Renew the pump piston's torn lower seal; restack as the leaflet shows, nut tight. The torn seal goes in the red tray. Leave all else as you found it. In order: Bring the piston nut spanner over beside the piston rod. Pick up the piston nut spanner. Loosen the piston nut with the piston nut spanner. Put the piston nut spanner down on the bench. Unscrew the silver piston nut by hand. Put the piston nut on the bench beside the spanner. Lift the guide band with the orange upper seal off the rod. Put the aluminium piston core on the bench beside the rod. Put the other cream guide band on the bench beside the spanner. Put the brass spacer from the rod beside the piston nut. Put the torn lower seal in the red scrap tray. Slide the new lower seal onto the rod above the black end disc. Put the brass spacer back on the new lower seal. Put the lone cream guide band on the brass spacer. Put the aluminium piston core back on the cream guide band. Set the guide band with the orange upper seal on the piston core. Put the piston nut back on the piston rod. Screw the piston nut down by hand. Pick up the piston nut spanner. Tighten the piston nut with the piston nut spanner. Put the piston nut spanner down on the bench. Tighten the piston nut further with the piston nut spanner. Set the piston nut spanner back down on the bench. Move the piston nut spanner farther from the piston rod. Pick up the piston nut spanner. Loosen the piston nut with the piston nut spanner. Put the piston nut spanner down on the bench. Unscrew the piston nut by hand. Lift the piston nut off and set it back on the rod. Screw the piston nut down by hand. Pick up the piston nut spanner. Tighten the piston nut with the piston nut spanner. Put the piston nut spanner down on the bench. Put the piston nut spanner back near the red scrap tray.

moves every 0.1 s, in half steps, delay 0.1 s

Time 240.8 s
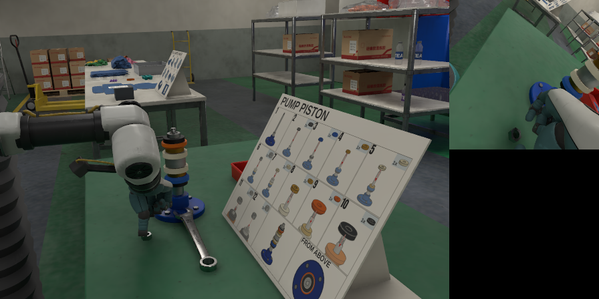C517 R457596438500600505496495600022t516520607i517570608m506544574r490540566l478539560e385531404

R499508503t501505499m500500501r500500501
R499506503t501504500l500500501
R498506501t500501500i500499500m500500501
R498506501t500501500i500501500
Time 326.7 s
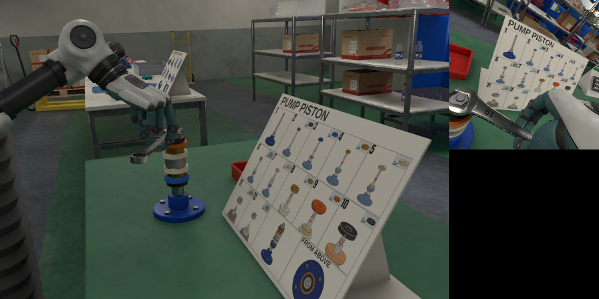C517 R466552443508599507598494480014t514533624i523562625m505562625r490543556l478541551e373539410

hold
R489496504498508501500
R481496507498516501500
R483496507500514500500
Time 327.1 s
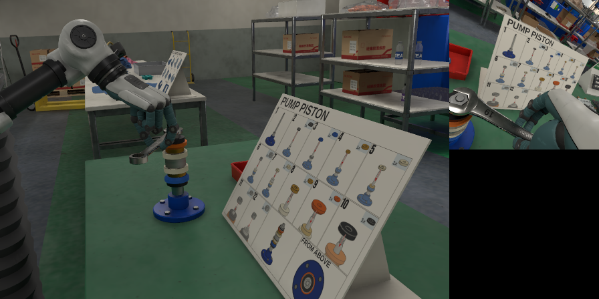C517 R465552443508599507597494478014t515533624i523562625m505562625r490543556l478541551e372540411

R489496504
hold
hold
hold
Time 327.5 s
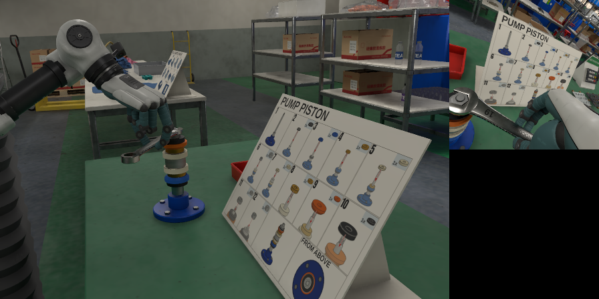C517 R464552443508599507596494473014t515533624i523562625m505562625r490543556l478541551e371542415

R489496504500508500500
R481496507500516500500
R484496508500514500500
hold
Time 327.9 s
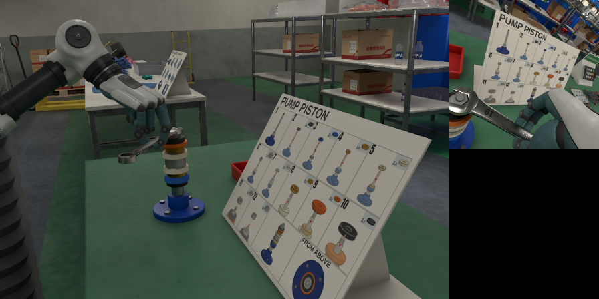C517 R462552443509599506594494467014t515533624i523562625m505562625r490543556l478541551e370544420

R495498504500502500500
hold
hold
R493496505500504500500
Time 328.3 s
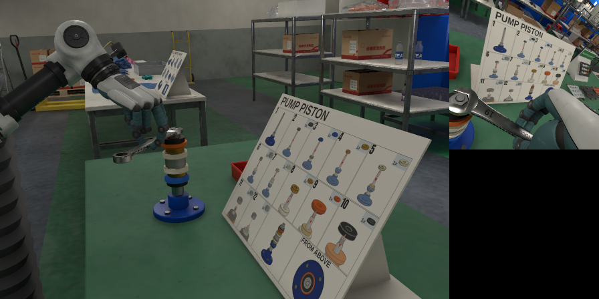C517 R462552444509599506593494465014t515533624i523562625m505562625r490543556l478541551e370544421

R490496506500508500500
hold
hold
hold
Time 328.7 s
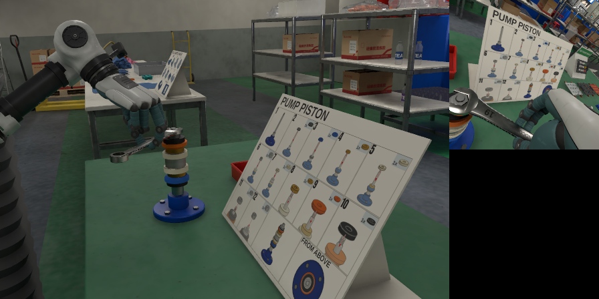C517 R461552444509599506592494462014t515533624i523562625m505562625r490543556l478541551e369545424

R493498505500504500500
R490498506500508500500
R490496506
hold
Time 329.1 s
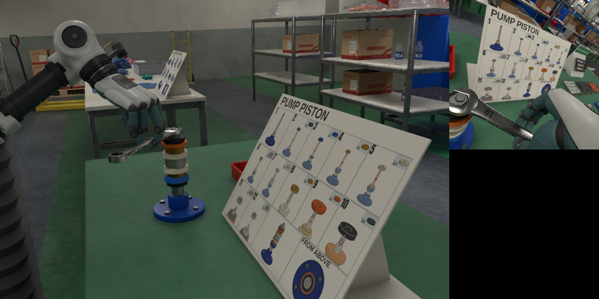C517 R460552444509599505591494459014t515533624i523562625m505562625r490543556l478541551e369546425

hold
hold
R493498505500506500500
R490498506500508500500
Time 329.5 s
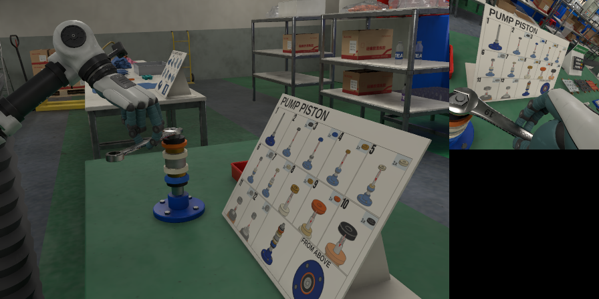C517 R460552444509599505591494458014t515533624i523562625m505562625r490543556l478541551e368547427

R490498506500508500500
hold
hold
Rt504527489
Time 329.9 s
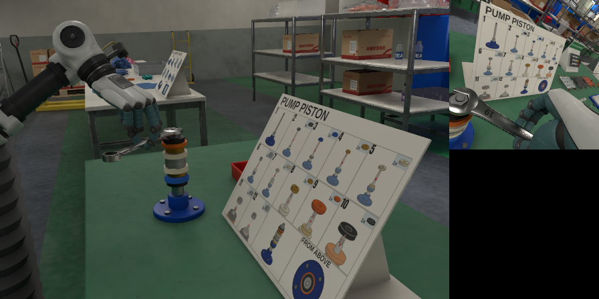C517 R459552445510599505589493454014t515533624i523562625m505562625r490543556l478541551e368547429

hold
R495496504501502502500
R491496506501506502500
R490496506500508500500
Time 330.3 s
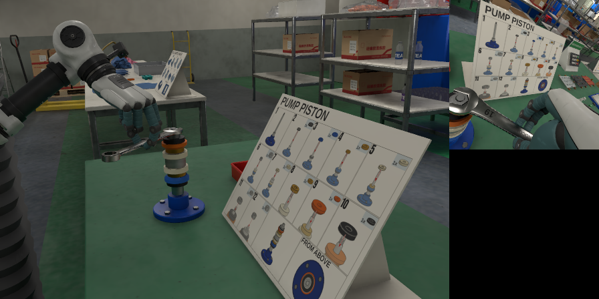C517 R458552445509599505588494453014t515533624i523562625m505562625r490543556l478541551e368547430

hold
hold
hold
R490498506500508500500
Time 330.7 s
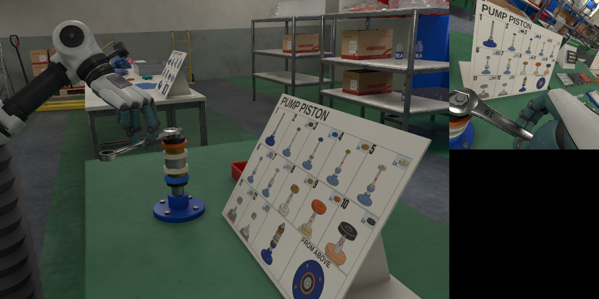C517 R458552445510599504587494451014t515533624i523562625m505562625r490543556l478541551e367548432

R483498511500516500500
R483496511500514500500
hold
R495496504
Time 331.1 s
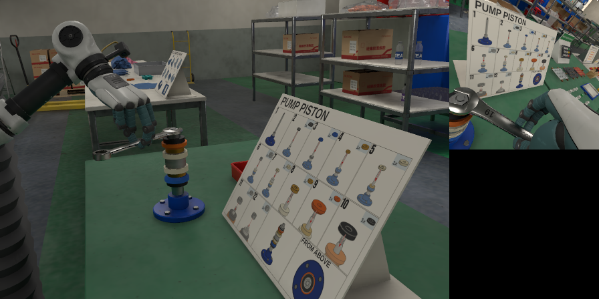C517 R456552446510599504583493445014t515533624i523562625m505562625r490543556l478541551e366549438

hold
hold
R492496507500506500500
R487496511500514500500
R479498517501524502500i498481492m501484492
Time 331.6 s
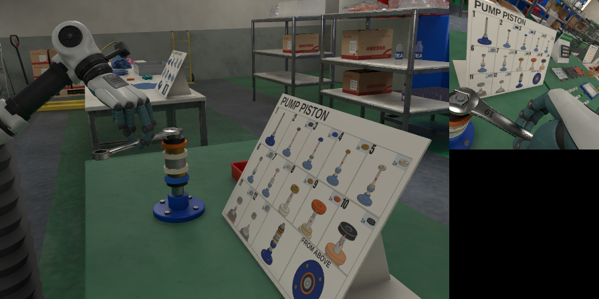C517 R456552446510599503582493444014t515533624i523562625m505562625r490543556l478541551e366549439

R474498521501530502500
R476498522500528500500
R482496520500520500500t503526489i496481492m498485493
R489498515500512500500
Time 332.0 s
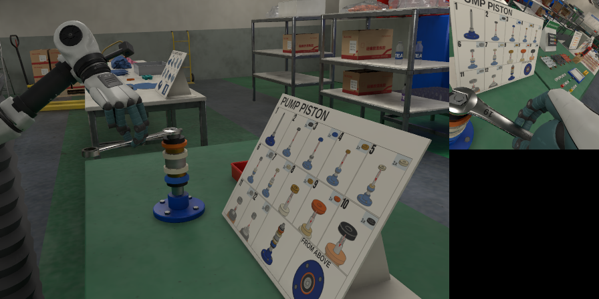C517 R452552449511599502571494430013t516533624i525562625m508562625r490543556l478541551e364550450

R490498513501504502500t503523491i495478491m497482492
hold
hold
hold
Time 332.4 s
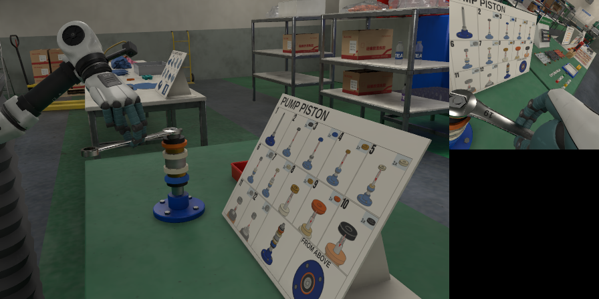C517 R452552449511599501568493427013t514536623i523564626m507565626r490543556l478541551e364549454

R489498511500502500500t504526488i499482493m498482492
R487498511497504499500
hold
Rt504523489i496480493m499479491
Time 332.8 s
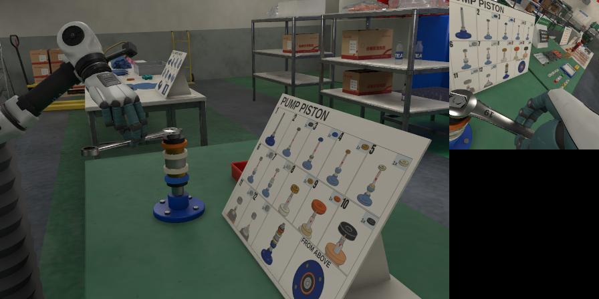C517 R451552450512599499566491425013t514538623i525566626m507567627r490543556l478541551e363549456

hold
hold
R491498510503500501500
R490498513503502501500
Rt504521490i496478492
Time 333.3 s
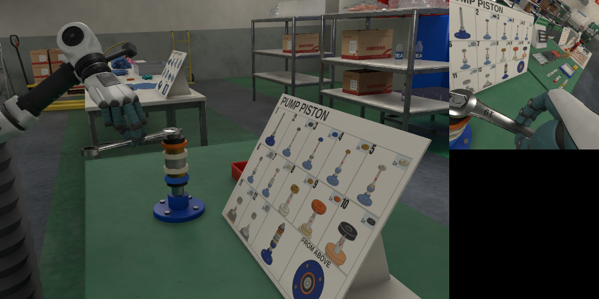C517 R451552450512599499566491425013t514538622i524566626m509567627r490543556l478541551e363549456

Rt504523490i497479493m496479491
hold
hold
hold
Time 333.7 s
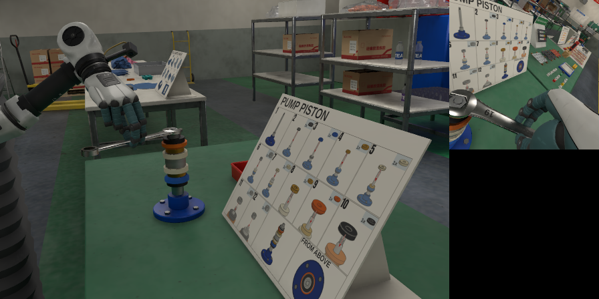C517 R451552450512599499565491425013t514539622i525567627m506568627r490543556l478541551e363549457

R492498507503496501500
R497498503503492503500
R501498497504486505500
R504498494505482507500
R506498493504482505500
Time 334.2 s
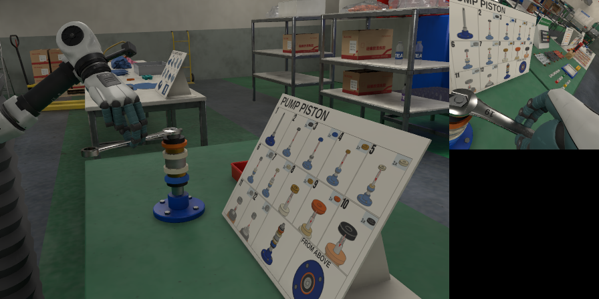C517 R452552450511599501568493427013t514538623i525566626m506567627r490543556l478541551e364549454

R506496493503486503500t504526488i496482494m500483493
R502498493
R496496491
R494496490
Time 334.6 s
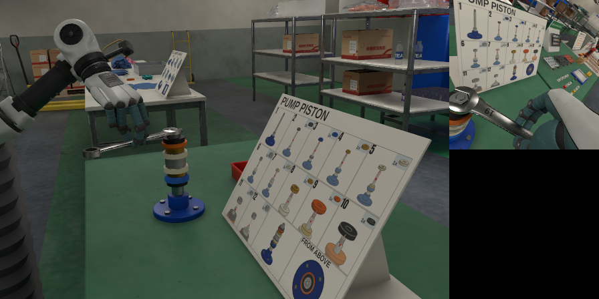C517 R453552448508600503575496434013t515535624i524564626m507564626r490543556l478541551e366549446

R494496491t503528486i498484494m499486494
R496498495
hold
hold
